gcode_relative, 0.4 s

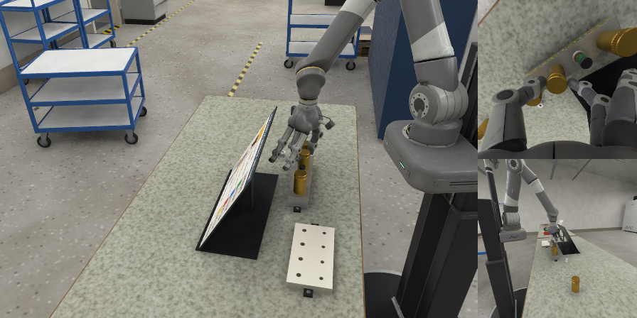R 389 -158 117, 0 0 -100, 79 62 0, 40, tips 0 -33 176, 30 120 161, 0 30 178, -30 123 159. Base. Camera 652 1032 854, -3 -84 -54, -100 5 -2

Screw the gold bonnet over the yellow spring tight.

G91 G1 X0.0 Y0.0 Z0.0 A0.0 B0.0 C0.0 S20.0
M100 (thumb) 0.0 8.0 -2.7
M100 (index) 0.0 -2.4 2.3
M100 (middle) 0.0 -12.8 -4.1
M100 (ring) 0.0 -4.0 3.9
